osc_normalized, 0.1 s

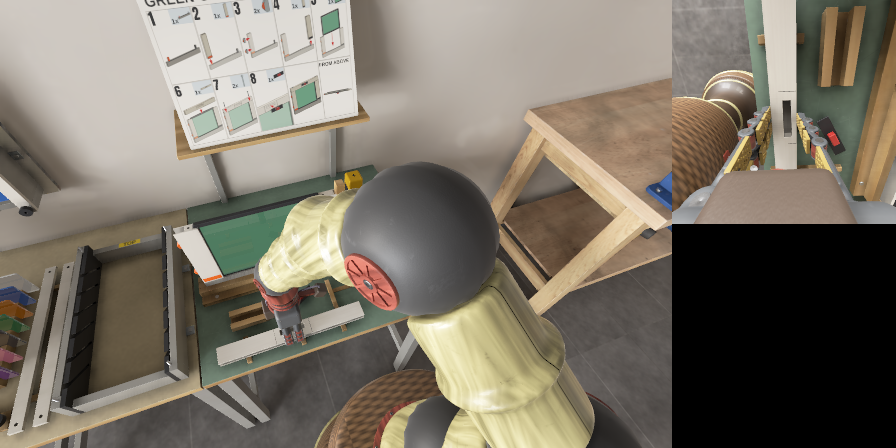R 373 172 46, 0 0 -100, 100 1 0, 40. Base. Head -19 52. Camera 46 169 860, 59 -20 -78, -32 -95 0

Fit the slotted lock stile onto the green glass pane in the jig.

[0.004, 0.001, 0.049, 0.000, 0.005, -0.001, 0.53, 0.000, 0.000, 0.000, 0.000, 0.000]
